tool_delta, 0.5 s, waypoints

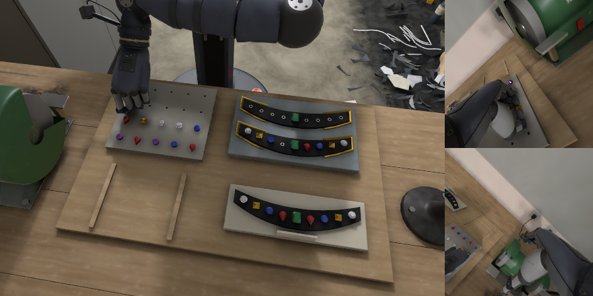R -327 242 410, 0 100 0, 0 0 -100, 96, tips 15 -12 123, 21 106 124, 4 106 125, -13 107 122, -28 104 102. L -207 563 437, -1 100 -4, 19 4 98, 4, tips 18 -33 107, 18 -61 108, 7 -43 74, -10 -40 66, -21 -39 59. Camera 585, 0 87 50, 100 0 0

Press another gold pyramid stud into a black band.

R500500500 L500500500500500500496t500498500i500506500m500500500r500500500l500500500
